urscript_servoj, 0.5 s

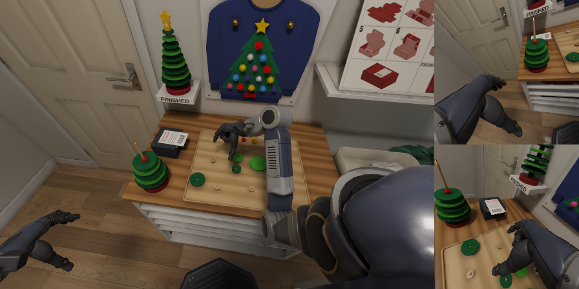R joints 21 22 -2 105 36 -99 -8, 477 -202 145, -7 38 -92, 98 20 0, 59, tips 16 -4 125, 15 97 125, 6 43 74, -10 41 66, -21 39 59. L joints -63 -45 89 134 61 -81 14, 332 271 167, 0 -26 -97, -100 0 0, 96, tips 15 12 123, 21 -106 124, 4 -106 125, -13 -107 122, -28 -104 102. Torso joints 619. Base. Head -22 50. Camera 104 -28 656, 60 -24 -77, -37 -93 0
servoj([0.3697, 0.3833, -0.0335, 1.8339, 0.6348, -1.7202, -0.1386]) # right
rq_move(97) # right
set_thumb([0.016, -0.004, 0.125]) # right
set_index([0.015, 0.097, 0.125]) # right
set_middle([0.006, 0.043, 0.074]) # right
set_ring([-0.010, 0.041, 0.066]) # right
set_little([-0.021, 0.039, 0.059]) # right
servoj([-1.0984, -0.7773, 1.5619, 2.3431, 1.0667, -1.4089, 0.2402]) # left
rq_move(0) # left
set_thumb([0.015, 0.012, 0.123]) # left
set_index([0.021, -0.106, 0.124]) # left
set_middle([0.004, -0.106, 0.125]) # left
set_ring([-0.013, -0.107, 0.122]) # left
set_little([-0.028, -0.104, 0.102]) # left
set_torso([0.619])
set_base([0.000, 0.000, 0.0000])
set_head([-0.3839, 0.8722])

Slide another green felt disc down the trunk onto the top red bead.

servoj([0.6181, 0.4023, 0.0813, 1.6385, 0.7329, -1.8276, -0.5458]) # right
rq_move(96) # right
servoj([-1.0995, -0.7773, 1.5620, 2.3431, 1.0658, -1.4090, 0.2410]) # left
set_base([0.000, 0.000, -0.0001])
